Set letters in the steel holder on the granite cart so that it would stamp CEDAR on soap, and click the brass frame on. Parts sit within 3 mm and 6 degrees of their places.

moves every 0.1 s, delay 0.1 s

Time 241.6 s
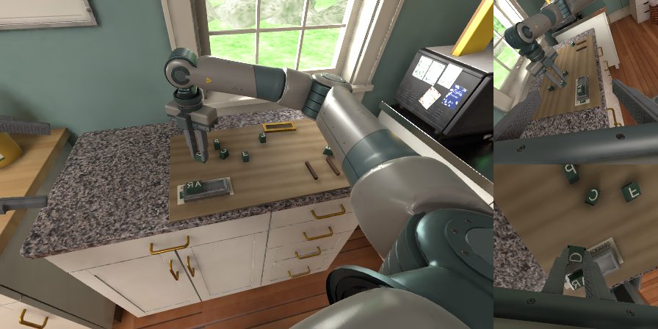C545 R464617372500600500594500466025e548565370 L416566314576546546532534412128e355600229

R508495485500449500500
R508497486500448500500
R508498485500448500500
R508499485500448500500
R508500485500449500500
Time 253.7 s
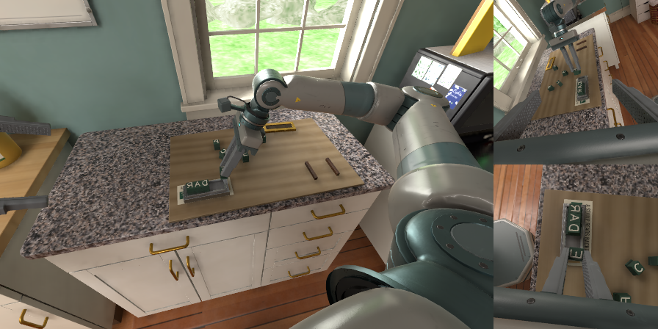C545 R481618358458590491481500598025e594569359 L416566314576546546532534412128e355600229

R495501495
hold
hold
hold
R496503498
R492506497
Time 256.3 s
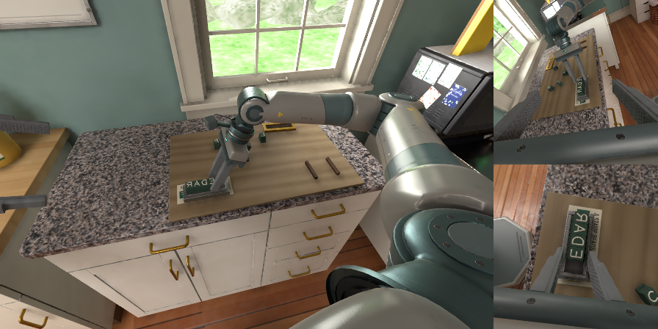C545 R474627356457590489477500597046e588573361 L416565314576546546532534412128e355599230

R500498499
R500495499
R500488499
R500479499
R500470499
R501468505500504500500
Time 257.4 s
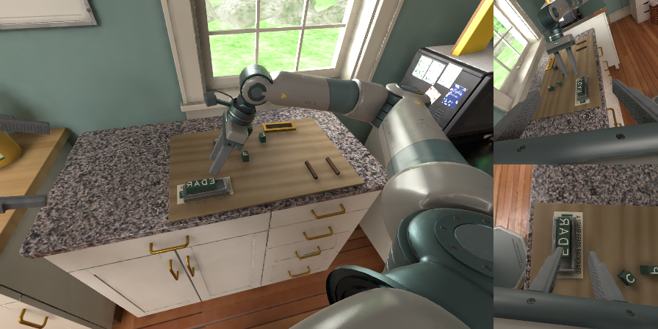C545 R475616364456590497495501600046e588568361 L416565314576546546532534412128e355599230

R510514568501543500500
R509520559501538500500
R507519545501529500500
R505516531501520500500
R503511518501512500500
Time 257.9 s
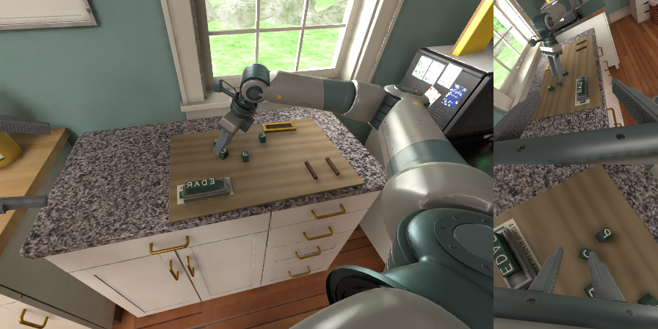C545 R478621390461590520548501588046e588569361 L416565314576546546532534412128e355600230

hold
hold
hold
hold
R501506500
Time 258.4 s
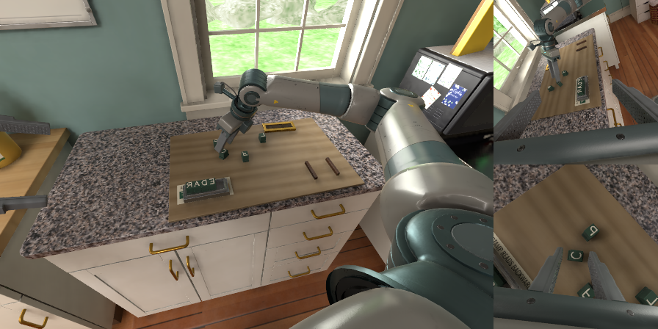C545 R479624395464590525557500582046e587571362 L416565314576546546532534412128e355600229

R501513501
R502519501500501500500
R501519500
R501516499
R500512499
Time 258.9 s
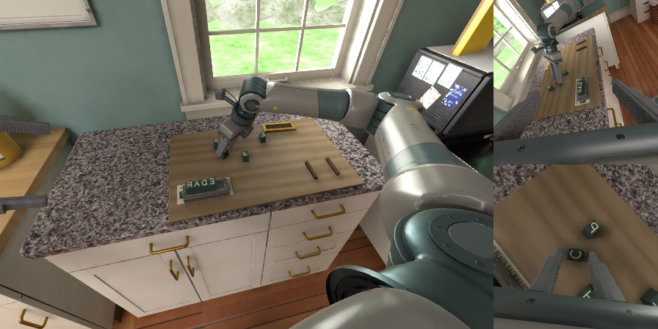C545 R479629395464590525557500582046e587573361 L416565314576546546532534412128e355600229

hold
hold
hold
hold
R500499499501500500460
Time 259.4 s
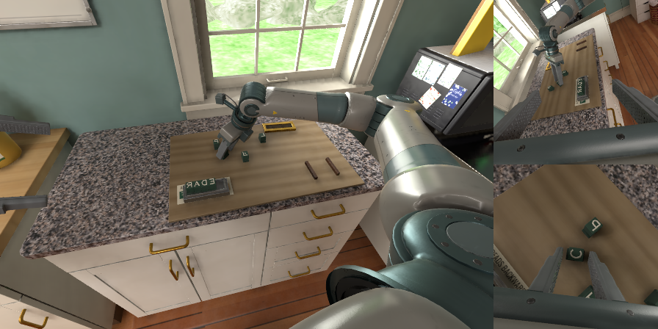C545 R479632395464590525557500582046e587574361 L416565314576546546532534412128e355600229

R500499499501500500460
R500499498500500500470
hold
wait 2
R500498499
R500494499
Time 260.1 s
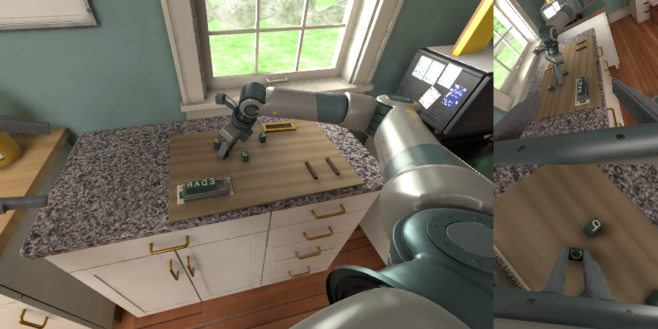C545 R479632395464590525557500582025e587574361 L416565314576546546532534412128e355600230

R501487499
R501473499
R501461497501499500500
R502459489501493500500e503481502
R503465477500486500500
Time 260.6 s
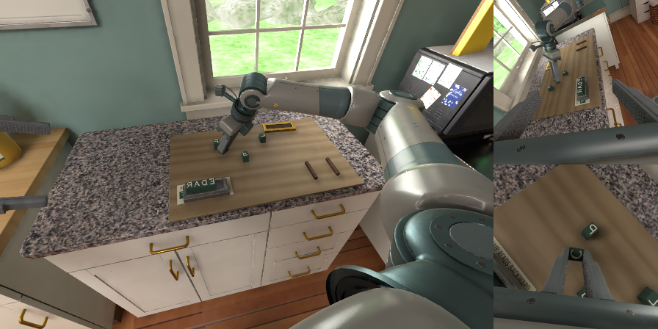C545 R479624395463590525557500582025e587572361 L416565314576546546532534412128e355600229

R506472460500474500500
R508477445499464500500
R510485434499457500500
R511494429499454500500
R511504434499458500500
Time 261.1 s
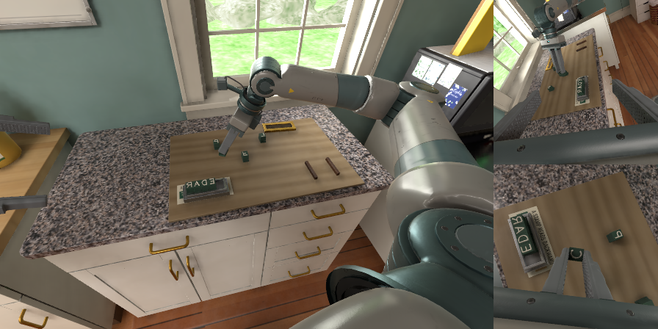C545 R482614377457590509520499598025e593566359 L416565314576546546532534412128e355600230

R509510444499464500500
R507511459499474500500
R505510473500482500500
R503507484500490500500
hold
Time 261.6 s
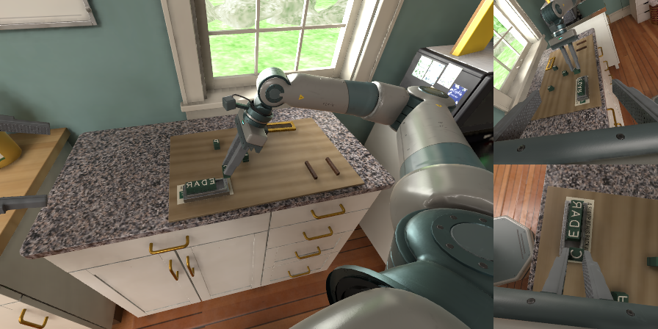C545 R485618359457590491479500598025e598568357 L416565314576546546532534412128e355600230

hold
hold
hold
R496502498
R492506497
R487510495e488505506
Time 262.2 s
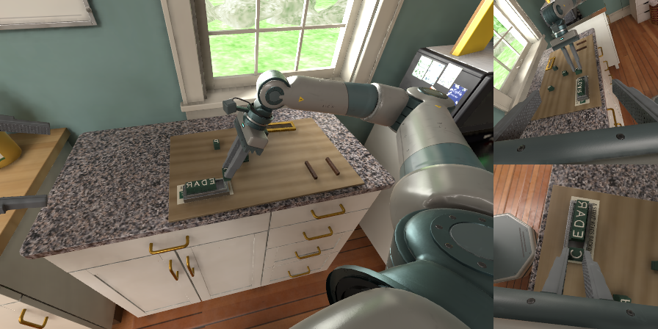C545 R485619358457590490477500597025e598568357 L416565314576546546532534412128e355599230

R486513495e487506506
R487513496e489507505
R490513496e490507504
R494512498
R498511498
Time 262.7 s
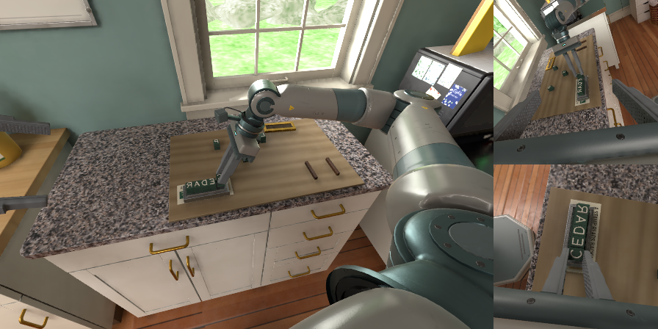C545 R480624357457590490477500597025e594570359 L416565314576546546532534412128e355599230

R499509499
R500507499
hold
hold
hold
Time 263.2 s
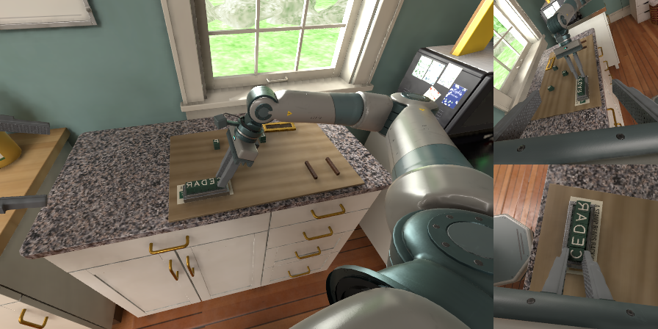C545 R479627357457590490477500597025e593572359 L416565314576546546532534412128e355599230

R500500499500500500540
R500500499500500500540
R500499499500500500534
hold
hold
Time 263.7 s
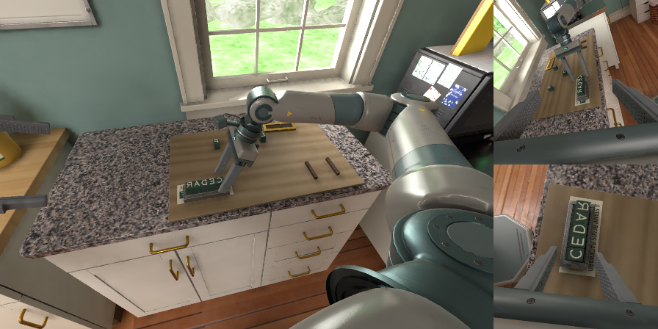C545 R479628357457590490477500597074e593572359 L416565314576546546532534412128e355599230

hold
R500498499
R500493499
R500485499
R500475498
R501468500
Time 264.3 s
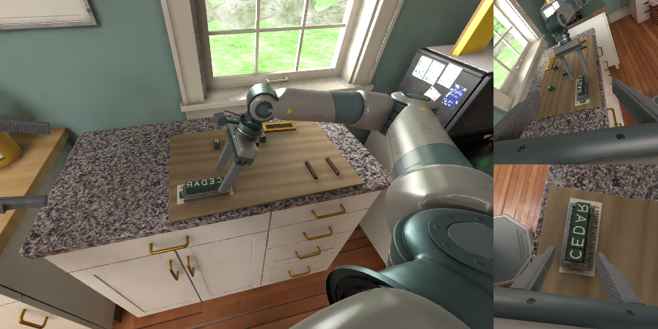C545 R479625357457590490477500597074e593571359 L416565314576546546532534412128e355599230

R507472508500500499500
R514480520501501497500
R524488535501501494500
R532492548502502492500
R538493557502502491500
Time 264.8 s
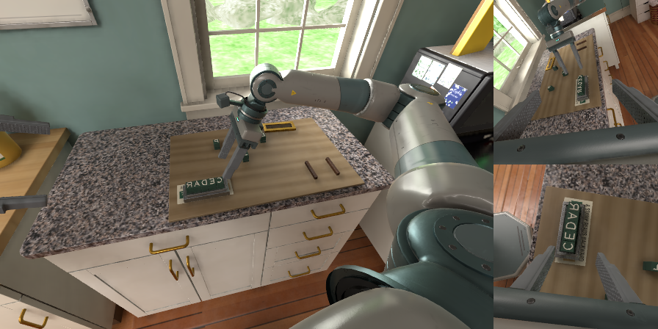C545 R484617364460591491477500597074e594567359 L416565314576546546532534412128e355599230

R541494561502502491500e505487499
R542496562502502490500e500490501
R543498563503502490500e498490502
R543501563503502489500
R543502564503502489500
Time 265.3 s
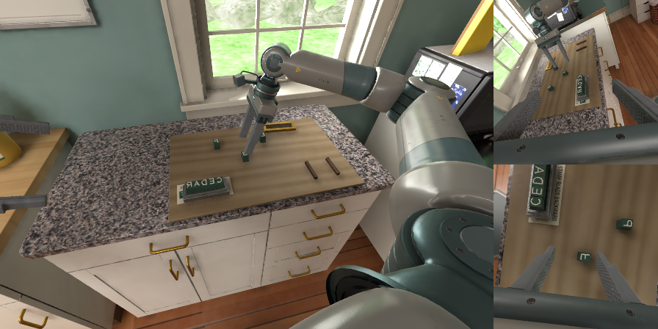C545 R499615388472596494480501598074e596563358 L416565314576546546532534412128e355599230

R542505563503503489500
R542506563503503489500
R542508563503503490500
R542510562503502490500
R542512561502502490500
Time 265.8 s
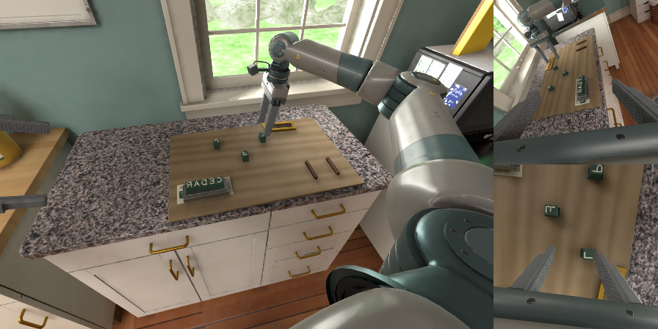C545 R516617414485599497483501599074e592561360 L416565314576546546532534412128e355599230

R540513559503502489500
R535512553502502490500
R529511544503502492500
R522509532502501494500
R515506521502501495500
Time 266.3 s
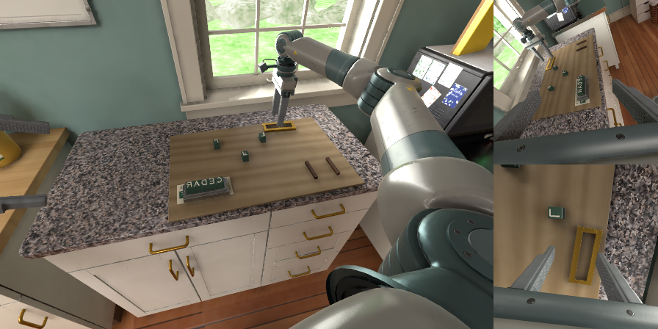C545 R530622435496600498486501599074e581561364 L416565314576546546532534412128e355599229

R508503512
hold
hold
R500499499
hold
hold
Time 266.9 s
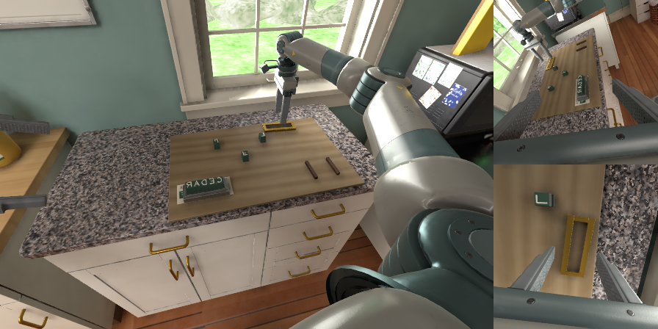C545 R533624440500600500486500599074e576561366 L416565314576546546532534412128e355599229

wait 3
R500498498
hold
hold
R499508499
R499518499
R499526499
R500528499
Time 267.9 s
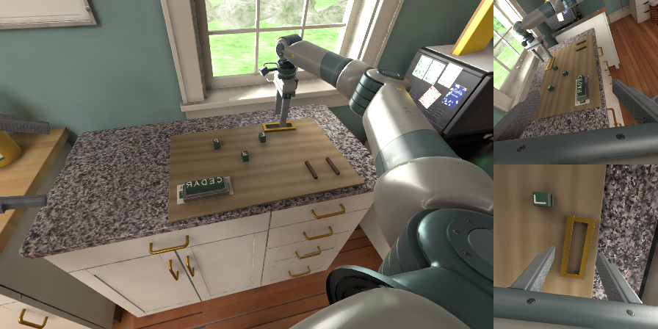C545 R533627440500600500486500599074e576562366 L416565314576546546532534412128e355599230

R500524499
R500518499
R500510498
hold
hold
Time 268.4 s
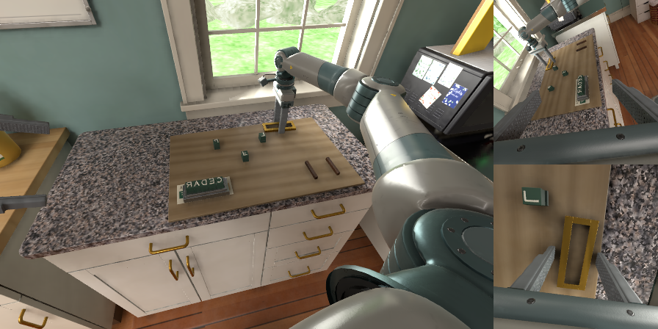C545 R533635440500600500486500599074e576566366 L416565314576546546532534412128e355599229

hold
hold
R500499499500500500460
R500499499500500500460
R500499499500500500460
R500498498501500500490
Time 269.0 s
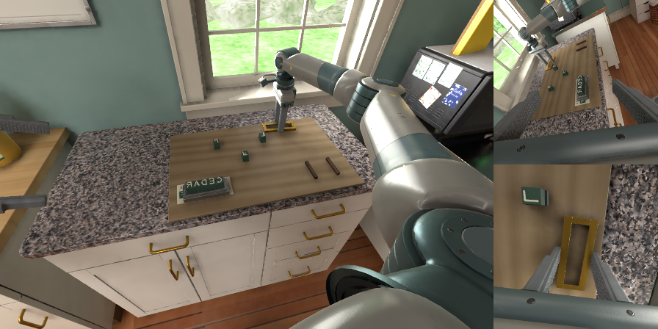C545 R533636440500600500486500599053e576566366 L416565314576546546532534412128e355599229

R500498499501500500490
R500499498501500500490
R500499499500500500500
hold
hold
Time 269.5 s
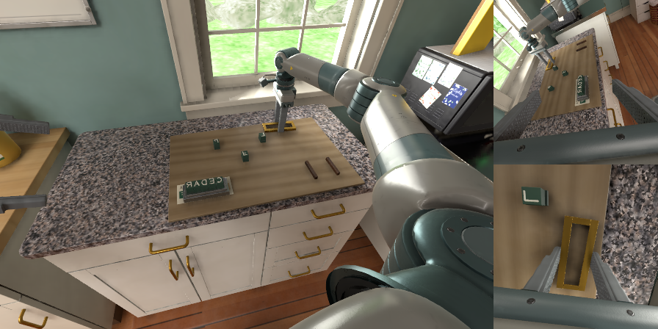C545 R533636440500600500486500599054e576566365 L416565314576546546532534412128e355599229

hold
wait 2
R500491498
R500482498
R500469498
R498461497
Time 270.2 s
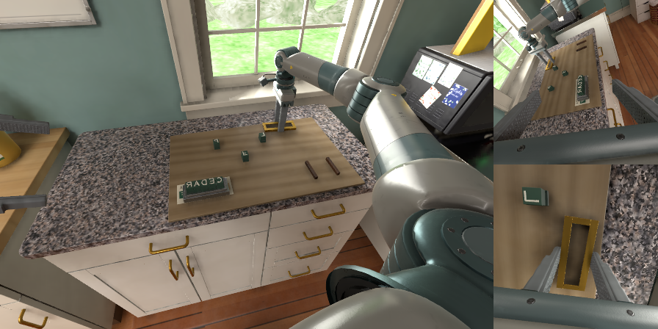C545 R533634440500600500486500599054e576565365 L416565314576546546532534412128e355599229

R493464490
R487473480
R478481466500499500500
R470485455500498500500e514495496
R464486447
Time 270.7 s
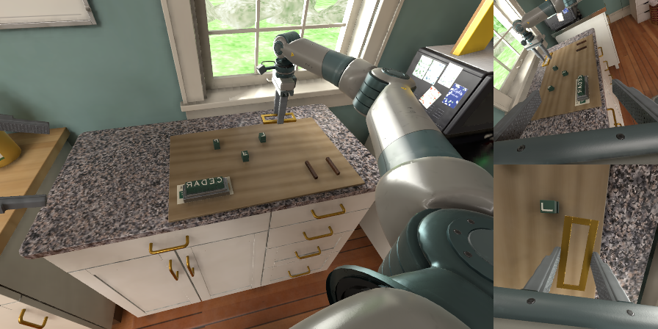C545 R530623435500600500486500599054e579561365 L416565314576546546532534412128e355599229

R462487442499498500500
R460488440499498500500
R460490440499498501500
R460492440499498501500
R460494440499498501500
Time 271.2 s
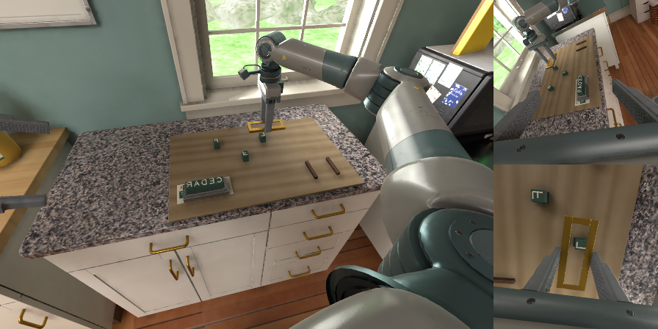C545 R515618414500600501483499599054e584560364 L416565314576546546532534412128e355599230

R459495439499498500500
R459497439499498500500
R459499439499498500500
R459501440499498500500
R459502440499498500500
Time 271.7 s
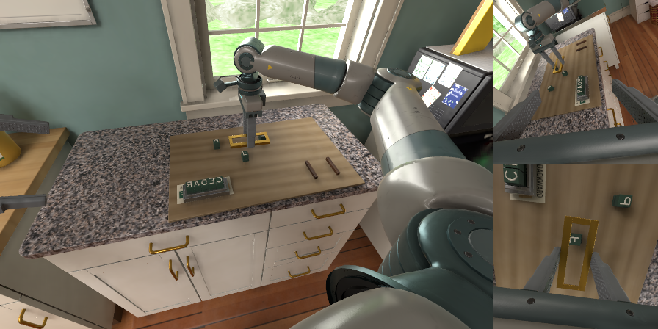C545 R500617391500600500481499598054e580561365 L416565314576546546532534412128e355599230

R460504440500498500500e468504508
R461506441500498500500e464503508
R462507443
R466507449499498501500
R471507457
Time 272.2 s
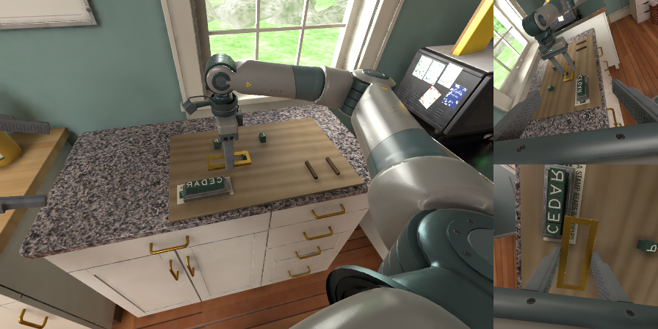C545 R484619368500600501478499598054e568562368 L416565314576546546532534412128e355599230

R480505468
R487504478
R493502488500499500500
hold
hold
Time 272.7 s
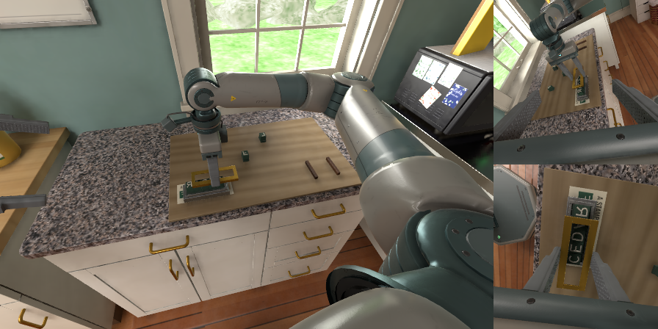C545 R476622356500600500477500597054e559565369 L416565314576546546532534412128e355599230

hold
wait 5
R494499498502500501500
R486500497504500501500
R481500495505500501500
R482501495506500501500
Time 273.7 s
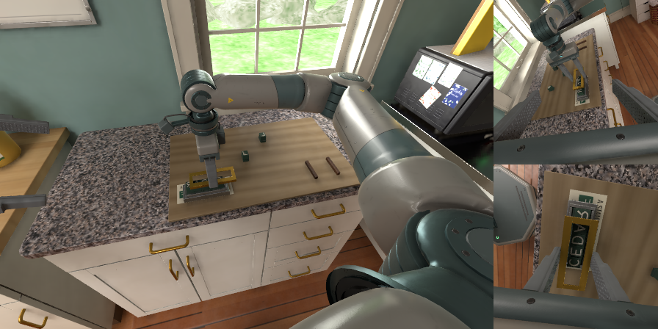C545 R473622355499600501476498597054e557565369 L416565314576546546532534412128e355599230

R487502496506500502500
R493504497506500502500
R497505498506500502500
R499506498506500502500
R500507499
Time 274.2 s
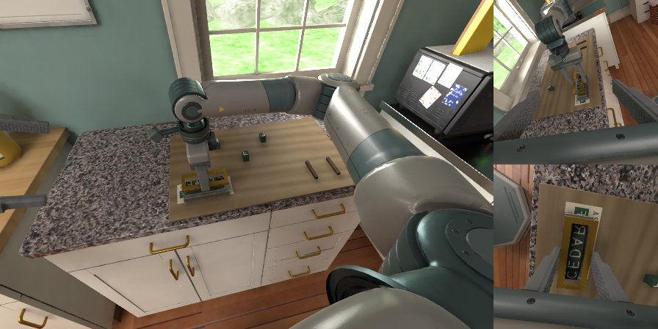C545 R468623354497600510477490597054e552565370 L416565314576546546532534412128e355599230

R500507499
R501505501501500500500
R501503502
R501502502
R501503500498500499500
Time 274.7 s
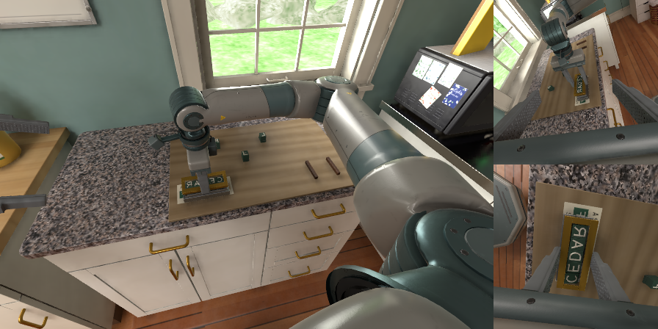C545 R468626355496599513477486596054e552567369 L416565314576546546532534412128e355599230

R502504497497500499500
R502504495495500499500
R502504496
R502504497
R501503500
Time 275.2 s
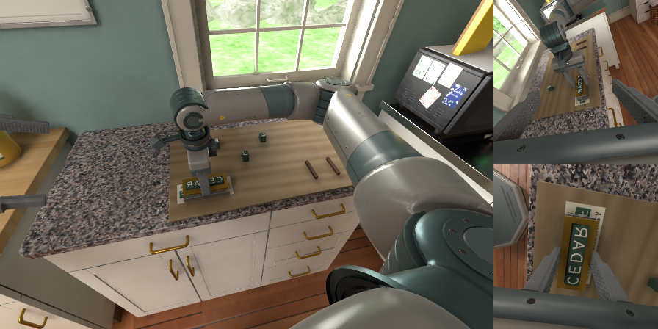C545 R469628354498600509477491597054e552568369 L416565314576546546532534412128e355599230

R500501503
R500501503498500499500
R500501502496500499500
R500503501495500499500
R500504500494500499500
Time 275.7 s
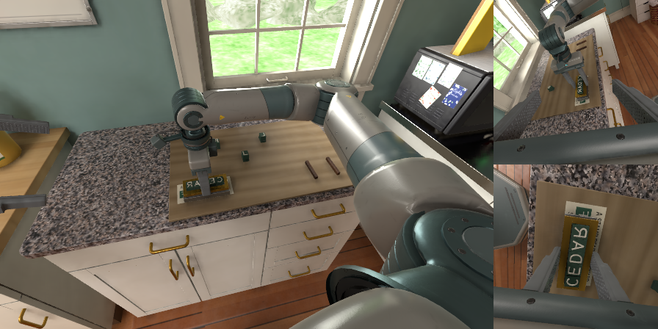C545 R468629355498600506477494597054e552569369 L416565314576546546532534412128e355599230

R501504499496500499500
hold
R501500499
hold
R501499500500500500500
hold
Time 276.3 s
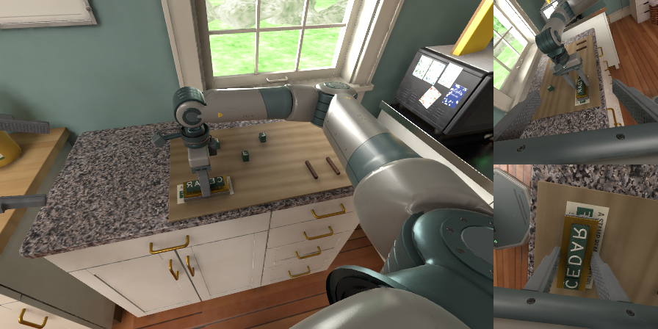C545 R468631354500600500477500597054e552570369 L416565314576546546532534412128e355599230

hold
R501503499
R501506499
R501510499
R501513499
R502516499
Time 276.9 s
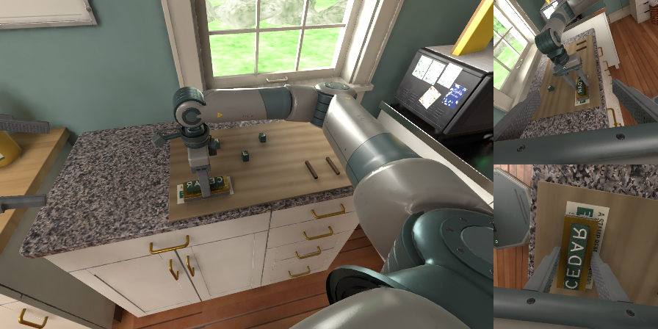C545 R468631355500600500477500597054e552570369 L416565314576546546532534412128e355599230

R502518499
R502518500
R502519500
hold
hold
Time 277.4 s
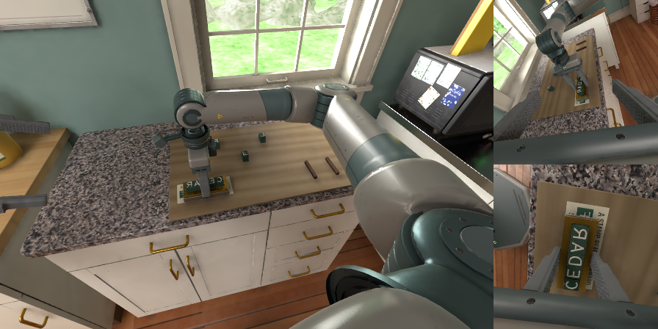C545 R468631355499600501477499597054e552571370 L416565314576546546532535412128e355600231

R502514499
R502509499
R502504499
R502501499
R502498499
R502496499
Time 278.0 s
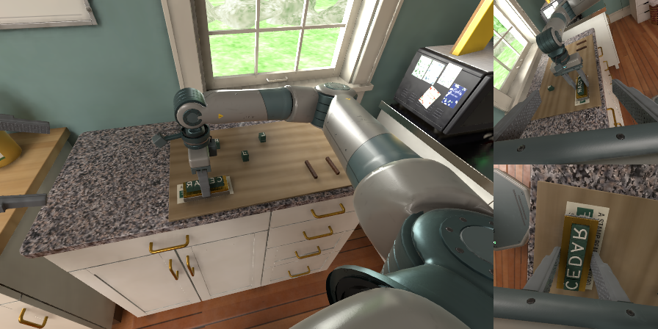C545 R468631355499600500477499597054e552571369 L416565314576546546532534412128e355599230

hold
hold
hold
R502496499500500499536
hold
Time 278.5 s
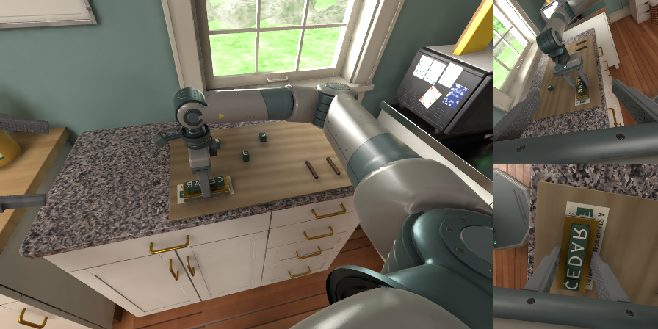C545 R469631354499600500477499597054e553570369 L416565314576546546532534412128e355599230

hold
R500500499
hold
R500499499
R501495499
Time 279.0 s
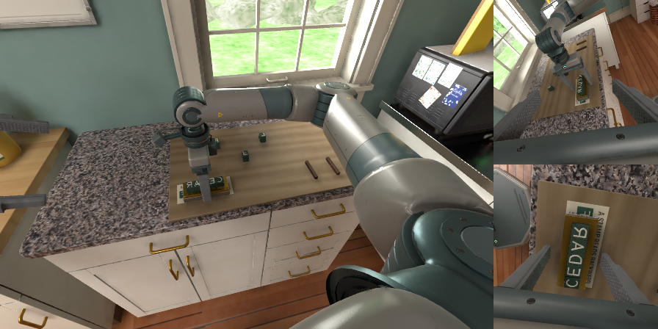C545 R469630354500600500477500597090e552570369 L416565314576546546532534412128e355599230

R501489499
R501480499
R501470499
R503465500499501502500
R507465499499504505500
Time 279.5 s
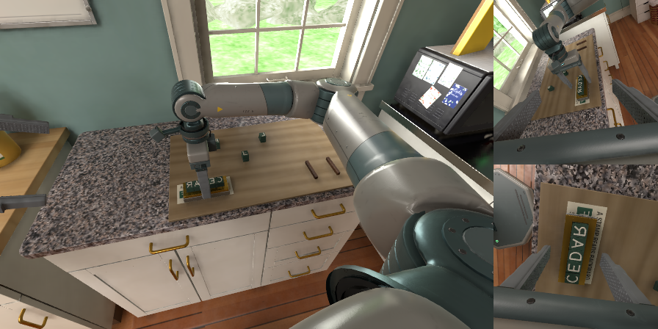C545 R469626354500600500477500597090e552567369 L416565314576546546532534412128e355599230

R513466500498507509500e531484499
R520463500498511513500e544487496
R525459501498514517500e557487492
R527458501498516519500
R528459501499517520500
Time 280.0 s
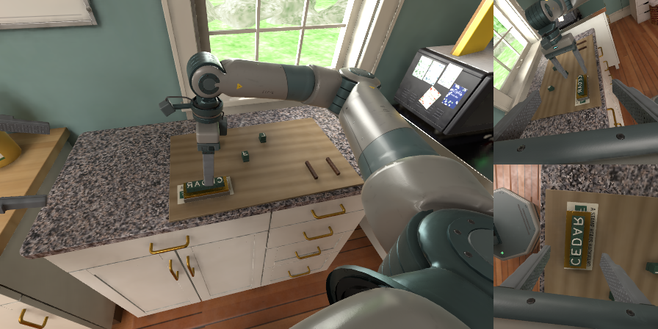C545 R474612354487599499487499599090e564562369 L416565314576546546532534412128e355599230

R528462501499517520500
R526467501500516518500
R523472502501513516500
R518479501501510512500
R513486501501507509500
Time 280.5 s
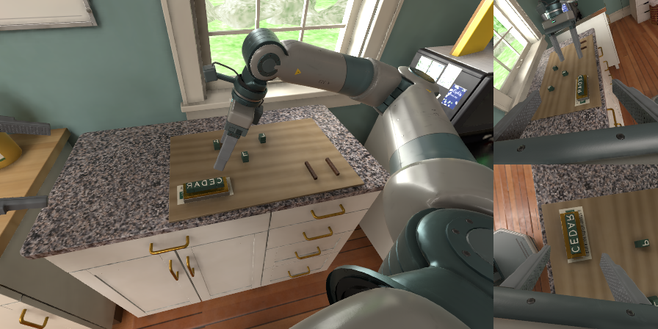C545 R484598355462593504510499600090e590559361 L416566314576546546532534412128e355600229

R508492500500505505500
R504496500500503503500
hold
hold
hold
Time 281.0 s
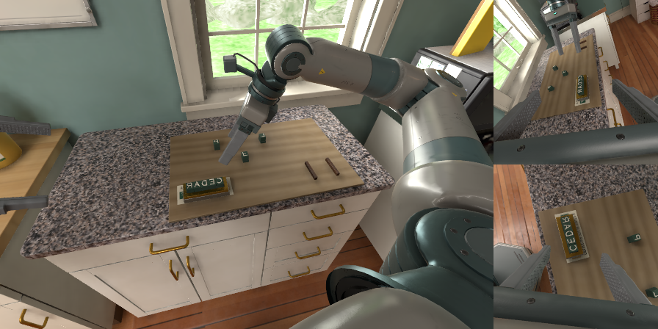C545 R487594356455589508517500599090e598559357 L416566314576546546532534412128e355600230

hold
hold
hold
hold
hold
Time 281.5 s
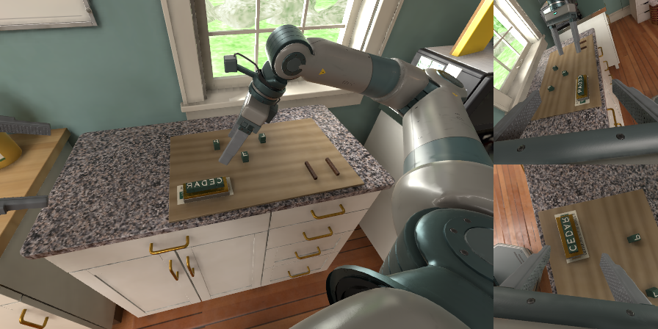C545 R487594356455589508517500599090e598559357 L416566314576546546532534412128e355600229

hold
hold
hold
hold
hold
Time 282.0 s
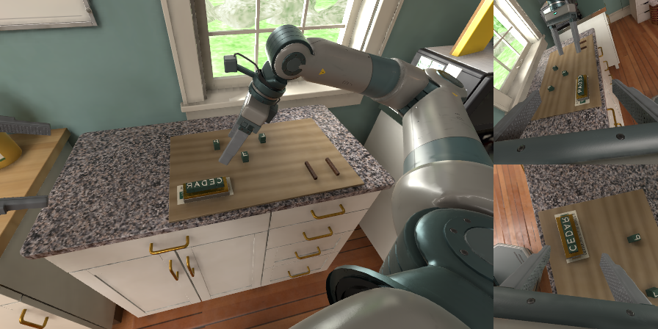C545 R487594356455589508517500599090e598559357 L416566314576546546532534412128e355600229

done
